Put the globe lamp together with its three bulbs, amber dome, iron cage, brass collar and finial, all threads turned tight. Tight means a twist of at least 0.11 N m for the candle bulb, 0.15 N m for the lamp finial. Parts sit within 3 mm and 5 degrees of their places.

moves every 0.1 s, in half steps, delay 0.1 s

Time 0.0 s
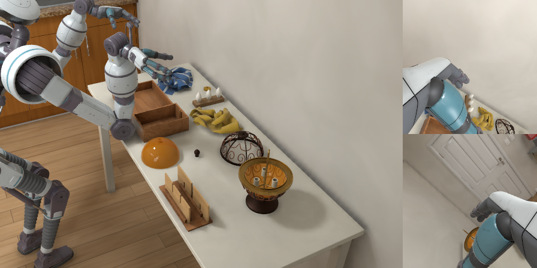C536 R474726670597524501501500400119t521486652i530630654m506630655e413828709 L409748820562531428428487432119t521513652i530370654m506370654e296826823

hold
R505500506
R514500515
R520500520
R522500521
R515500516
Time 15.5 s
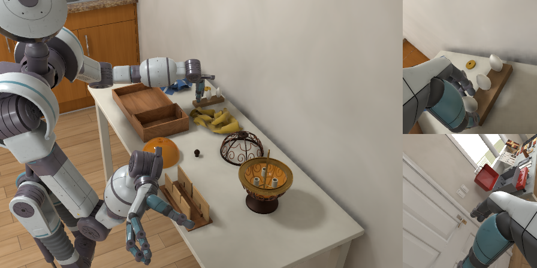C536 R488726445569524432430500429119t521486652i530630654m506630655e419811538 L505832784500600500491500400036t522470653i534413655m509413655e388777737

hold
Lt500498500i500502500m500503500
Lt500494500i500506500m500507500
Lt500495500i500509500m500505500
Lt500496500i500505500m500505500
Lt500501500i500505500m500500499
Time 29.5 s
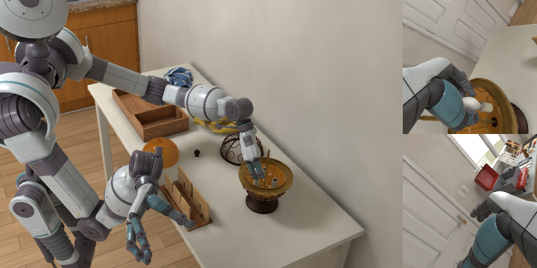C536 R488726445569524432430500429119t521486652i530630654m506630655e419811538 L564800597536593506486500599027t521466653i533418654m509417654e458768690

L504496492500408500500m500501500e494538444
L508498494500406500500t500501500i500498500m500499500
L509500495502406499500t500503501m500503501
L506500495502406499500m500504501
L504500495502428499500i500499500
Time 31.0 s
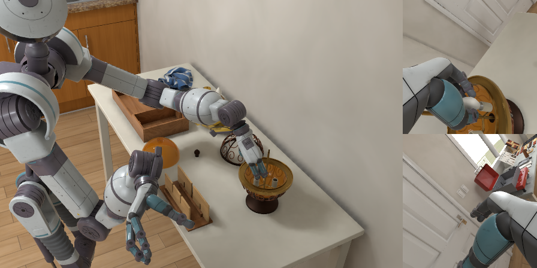C536 R488726445569524432430500429119t521486652i530630654m506630655e419811538 L563800597534593517459499591023t522463653i533420654m508419654e457770689

L501500502497542500500
hold
hold
Lt501488497i500504499m500506498
Lt500495499i500502500m500503499
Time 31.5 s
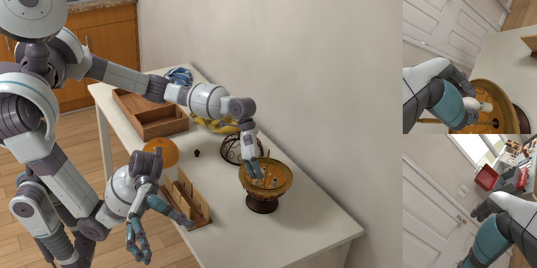C536 R488726445569524432430500429119t521486652i530630654m506630655e419811538 L564800597538593500500500600023t522463653i533420654m508420654e459766690

Lt500501500i500499500m500499500
hold
Li500499500m500499500
L500500500t500500499i500499500m500499500
L500500500500498500500
L500500497500474503500t500499500
L501500494500444503500i500501500
L501500494500424500500
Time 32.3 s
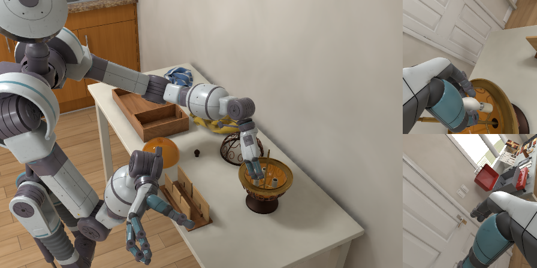C536 R488726445569524432430500429119t521486652i530630654m506630655e419811538 L564800597536593505488500599027t521466652i533418654m508418654e459766690

L501498492502416499500
L504498492500412500500
L507498492500410500500i499502500
L506500495502406499500t500501500i500498500m501502500
L506500495502404499500t500499500m501500500
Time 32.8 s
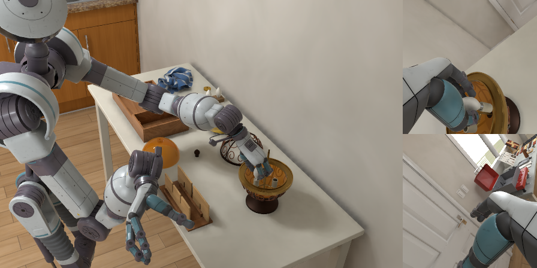C536 R488726445569524432430500429119t521486652i530630654m506630655e419811538 L564800596522594527424499564027t521466653i533419654m508418654e457773682

L506500495503418498500t501492499i500502500m500503499
L503500498503454498500t501486497i499506499m500506498
L500500500503498498500t502483496i499507499m500507498
L498504504502546499500t503483496i499507499m500507498
L496504505502578499500m500507498
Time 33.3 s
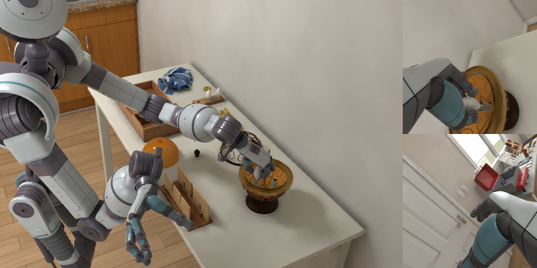C536 R488726445569524432430500429119t521486652i530630654m506630655e419811538 L564800596509593535404500527023t521464653i533419654m509420654e459776667

L495504506499592498500t502483495e485478595
L495506506499592498500
L498504507497590500500t501485496
L498504507498588501500t501486496
L499504506498584501500
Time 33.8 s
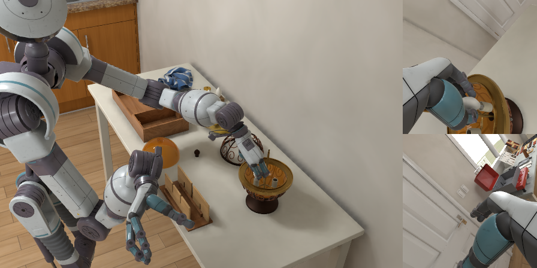C536 R488726445569524432430500429119t521486652i530630654m506630655e419811538 L564800597533593518454500589023t521463653i533419655m509420654e457770687

L499504506498580501500t501489497i500505498m500505498
L500502503498556501500t501495499i500502499m500502499
L501502502498526501500t501500500i500499500m500499500
hold
L499502498t500501500i500499500m500499500
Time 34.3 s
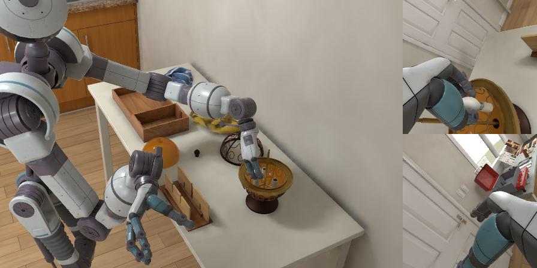C536 R488726445569524432430500429119t521486652i530630654m506630655e419811538 L564801597538593500500500600024t521464653i534419654m509419654e460764691

Li500499500m500499500
Lt500501500i500497500m500498500
Li500498500m500497500
L500500500500498500500m500498500
L500500497500474500500e486530488
L501498494501440502500e475548481
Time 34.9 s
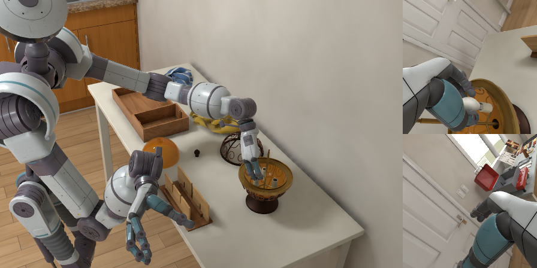C536 R488726445569524432430500429119t521486652i530630654m506630655e419811538 L564801597537593500500500600030t521466653i533416654m509416654e460764691

L499500493501418502500t500501500
L504492495500412500500
L502496493500410500500
L504500492502406499500
L508498494502404499500t501497500i500502500m500503500
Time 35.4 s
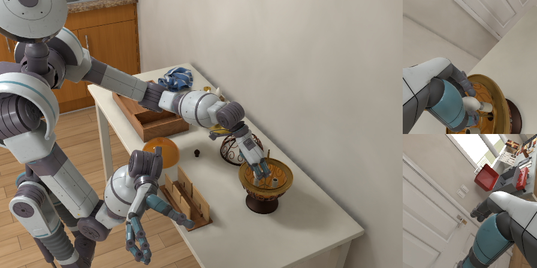C536 R488725445569524432430500429119t521486652i530630654m506630655e419811538 L564801597528594522439499579030t521467653i533416654m509416654e456774683

L508498494502404499500t501495500i500504500m500505500
L506500495503426498500
L502498496503460498500t501500500i500499500m501500500
L500500503503508498500t501493499i500501500m500502499
L496504505502554499500t502487497i499504499m500505498
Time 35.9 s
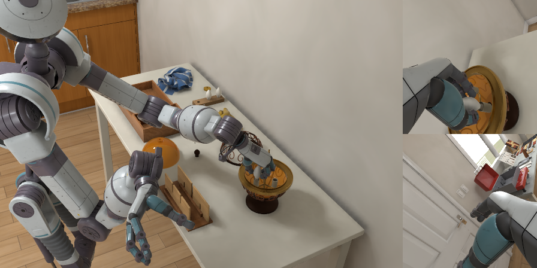C536 R488726445569524432430500429119t521486652i530630654m506630655e419811538 L564800596508593535403500524026t521466654i534419654m509419655e459778664

L493506508502582499500t502482495i499507498m499508497
L495504509499592498500
L496502508499594498500t500484495i499508498m499509497
L498502507497592500500
L501502507498590501500
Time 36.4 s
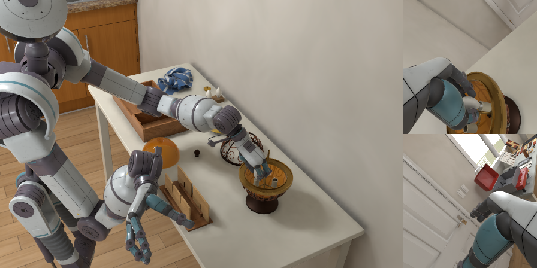C536 R487725445569524432430500429119t521486652i530630654m506630655e419811538 L563801597527593526431499573022t523462653i533419654m509419654e456775683

L501502507498588501500m500509497
L502500506498578501500t500489497i500505499m500506498
L502500503498546501500t500497500i500501500m500501500
Lt500501500i500499500m500499500
L500500500
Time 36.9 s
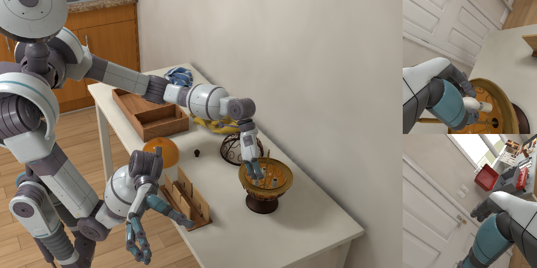C536 R488726445569524432430500429119t521486652i530630654m506630655e419811538 L564801597538593502497499600023t522463653i534420654m508420654e459766690

Li500499500m500499500
Lt500500499i500498500m500499500
Lt500501500m500498500
hold
L500500500500492500500
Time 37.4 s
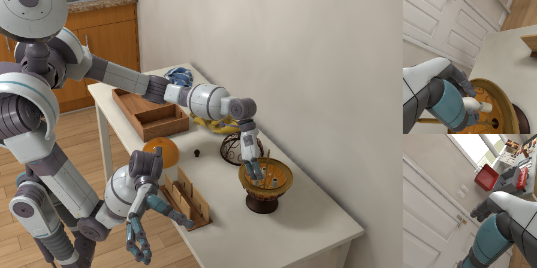C536 R488726445569524432430500429119t521486652i530630654m506630655e419811538 L564801597537593501500500600028t522466653i533418654m508417654e459766689

L500498497500462500500
L501498494500434500500t500501500
L501498492498420501500
L501498492500416500500
L504498492500412500500
